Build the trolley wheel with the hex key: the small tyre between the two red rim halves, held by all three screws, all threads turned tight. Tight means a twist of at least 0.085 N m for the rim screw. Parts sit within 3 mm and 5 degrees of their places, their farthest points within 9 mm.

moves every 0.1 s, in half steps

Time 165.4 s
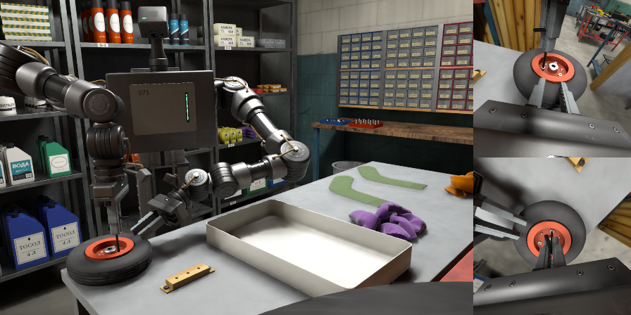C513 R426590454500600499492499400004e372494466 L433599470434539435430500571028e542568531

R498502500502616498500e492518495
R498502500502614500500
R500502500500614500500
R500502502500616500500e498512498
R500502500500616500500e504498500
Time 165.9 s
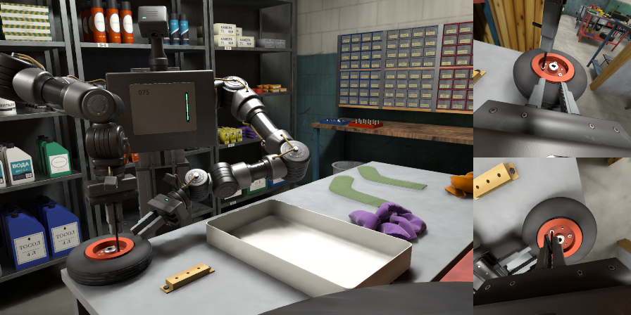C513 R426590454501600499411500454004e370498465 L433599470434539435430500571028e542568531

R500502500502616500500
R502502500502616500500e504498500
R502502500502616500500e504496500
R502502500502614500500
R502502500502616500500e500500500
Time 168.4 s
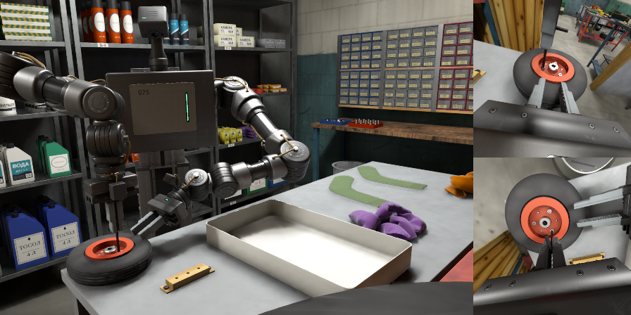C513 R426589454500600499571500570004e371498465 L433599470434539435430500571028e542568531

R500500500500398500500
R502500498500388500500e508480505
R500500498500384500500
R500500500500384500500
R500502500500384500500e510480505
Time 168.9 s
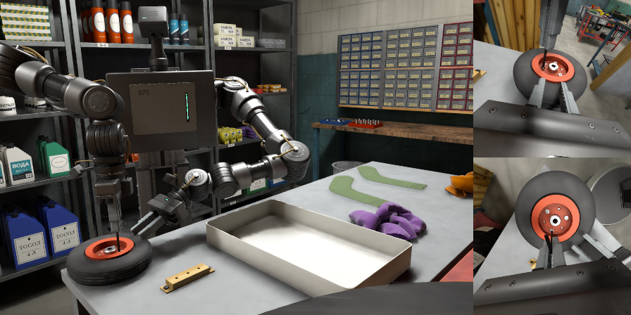C513 R427589454500600500480500598004e372494466 L433599470434539435430500571028e542568531

R500502500500384502500
R500500498500386500500
R500500498500384500500
R498500498500384500500e509476509
R498502500500386500500
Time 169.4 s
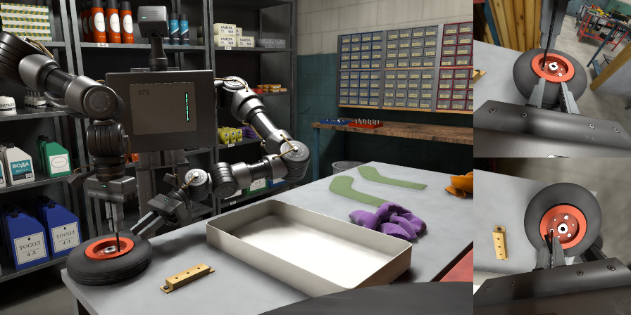C513 R426589454500600500406500535004e374489468 L433599469434539435430500571028e542568531

R498500500500386500500e500494502
R500500500500384500500
R498500498500384500500e498500500
R498502498500384500500e498502500
R500502498500384500500
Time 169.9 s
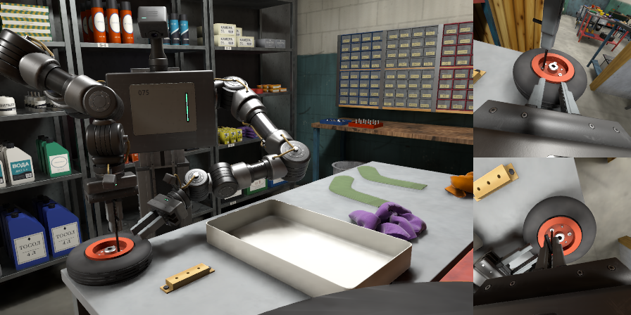C513 R426589455500600500421500439004e375487468 L433599470434539435430500571028e542568531

R500500496500382500500e498504498
R500500496500384500500
R500502498500384500500e498500500
R498502498500384500500e500500500
R500500498500384500500
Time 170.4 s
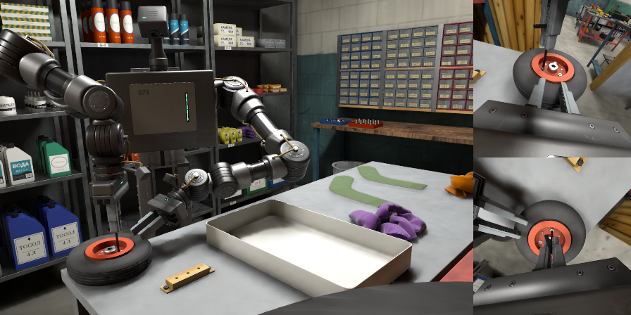C513 R426589454500600500511500401004e375487468 L433599470434539435430500571028e542568531

R500500498500384500500e498506498
R502500498500384500500
R500502498500388500500
R500502498500408500500
R500502500500432500500
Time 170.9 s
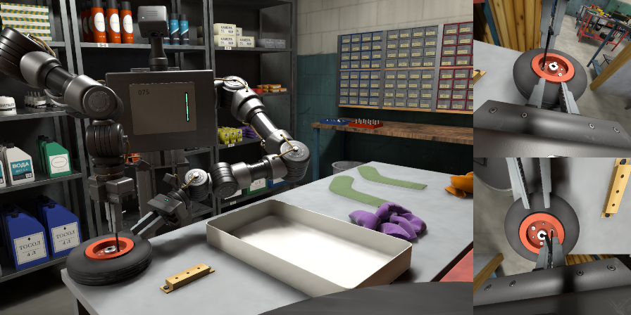C513 R426589454500600500585500447004e375486469 L433599470434539435430500571028e542568531

R500506498500462500500
R500512498
R500512498
hold
hold
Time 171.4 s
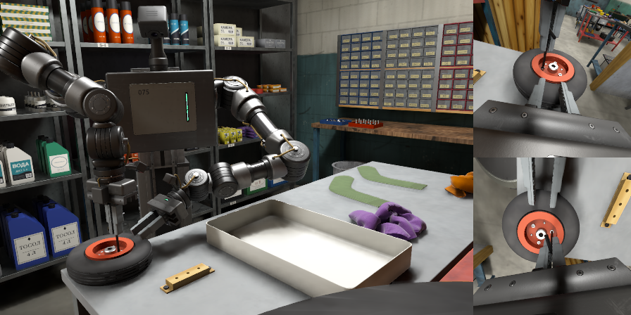C513 R426590454500600500591500458004e376487469 L433599470434539435430500571028e542568531

R500502498500522500500
R500502498500548500500
R500502500500580500500
R500502500500602500500
R498502500500614498500e489518495
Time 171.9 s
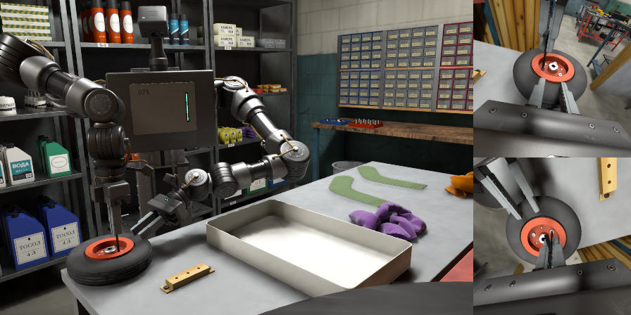C513 R426590454500600499551499414004e375489468 L433599470434539435430500571028e542568531

R498502500502616498500
R498502500502616498500
R500502500502616500500
R500502500502614500500
R500502500500614500500e494518495
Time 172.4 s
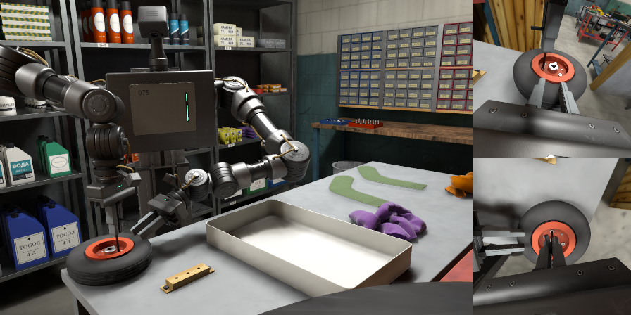C513 R426590454500600500454500411004e372495466 L433599469434539435430500571028e542568531

R500502500500616500500
R500502500500616500500
R500502500502616500500
R500502500502616498500e498502500
R500502500502616498500e504496500
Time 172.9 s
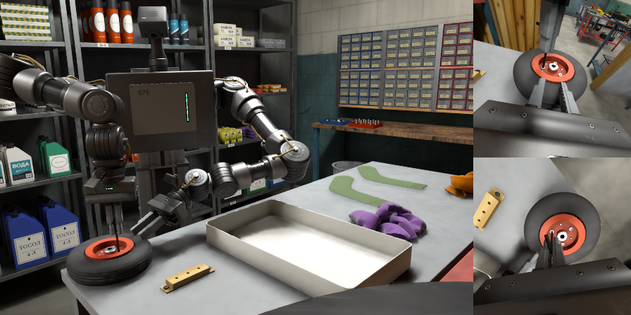C513 R426590454501600500400501493004e371499465 L433599469434539435430500571028e542568531

R502502500500614500500
R502502500500616500500e504500500
R502502500502616500500e504498500
R502502500502616498500
R502502500502616500500e502496500
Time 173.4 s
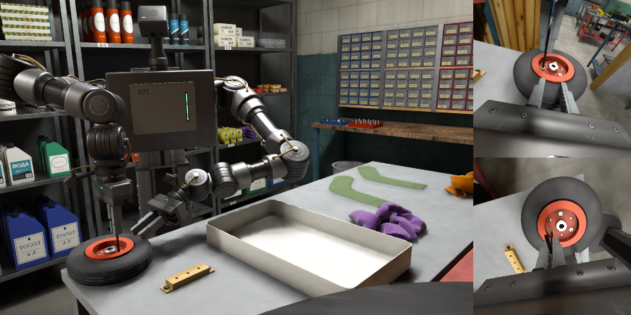C513 R426590454500600499442501581004e371499465 L433599469434539435430500571028e542568531

R502502500502614498500e502494502
R502502498502614498500
R502502498500616500500e500500500
R500502498502618498500e500498500
R500502498500614498500
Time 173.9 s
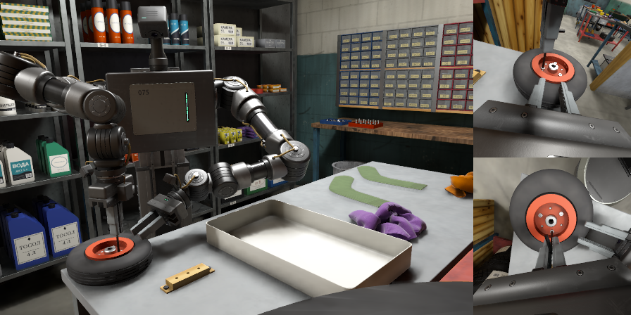C513 R426590454500600500538500592004e371498465 L433599470434539435430500571028e542568531

R500502498500612498500e498500500
R500500498500594500500
R500498498502570500500e502498500
R500496498500538500500
R500492498
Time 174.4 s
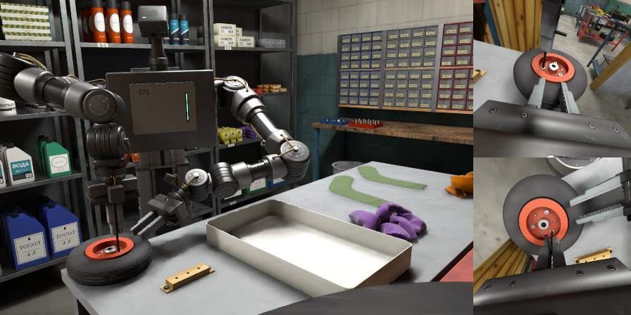C513 R426590454500600500585500553004e371498465 L433599469434539435430500571028e542568531

hold
hold
hold
R500500500500478500500
R500498500500452500500
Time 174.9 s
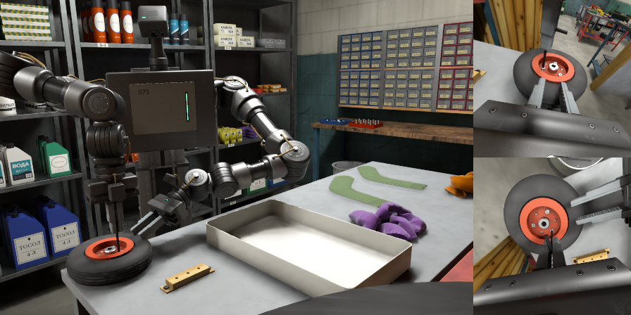C513 R427589454500600499579500561004e371498465 L433599469434539435430500571028e542568531

R500498500500420500500e506482505
R500500500502398500500
R500500498500386500500
R500500498500386500500e509476507
R500500500500384500500
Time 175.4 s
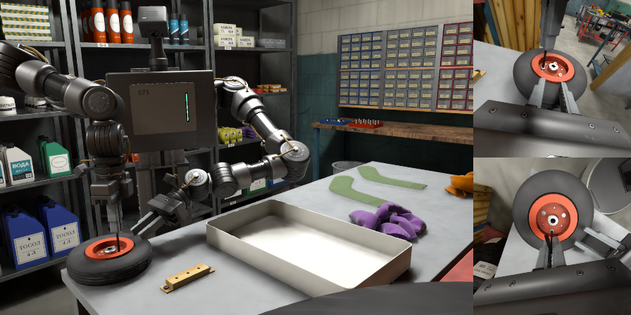C513 R427589454500600500501500600004e372493467 L433599469434539435430500571028e542568531

R500500500500384502500
R500502500500384500500
R500502498500386500500e509478507
R498502498500386500500
R498498498498384500500e504492502
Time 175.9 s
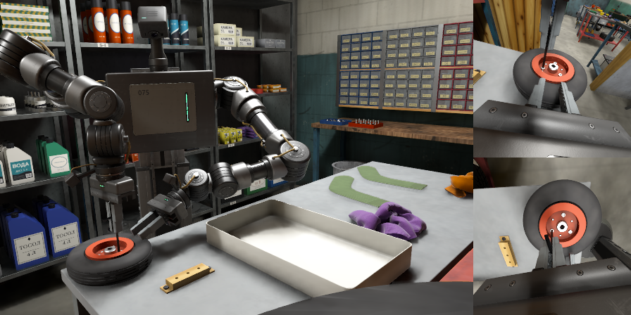C513 R426589454500600500416500554004e375488468 L433599469434539435430500571028e542568531

R500500500500384500500
R500502500500382500500e498506498
R498502498500384500500
R498502498500384500500
R498500498500384500500e498502500
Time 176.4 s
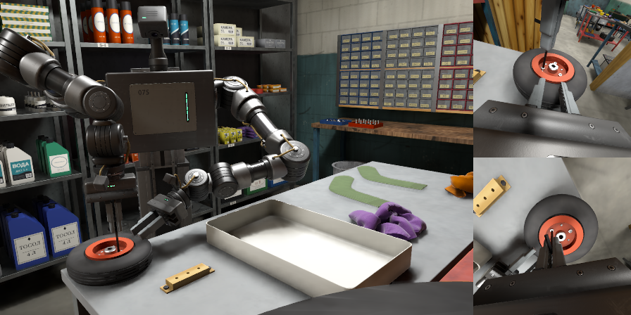C513 R426589454500600500410500456004e375487468 L433599469434539435430500571028e542568531

R500500498500384500500
R500500498500384500500e496506498
R500500498500384500500
R500502498500386500500
R500500498500386500500e498502500
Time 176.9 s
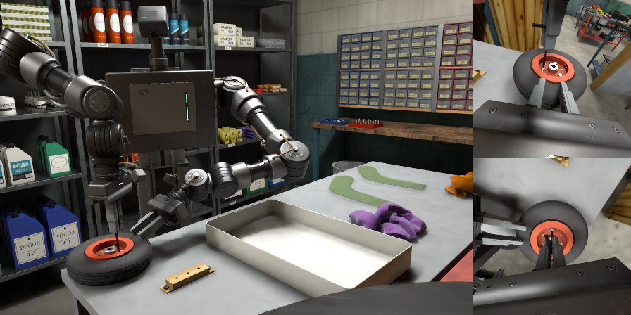C513 R426589454500600500490500401004e375487468 L433599470434539435430500571028e542568531

R500500498500384500500
R500502496500384500500e500500500
R500502496500382500500e500504498
R500500498500388500500
R500502500500408500500
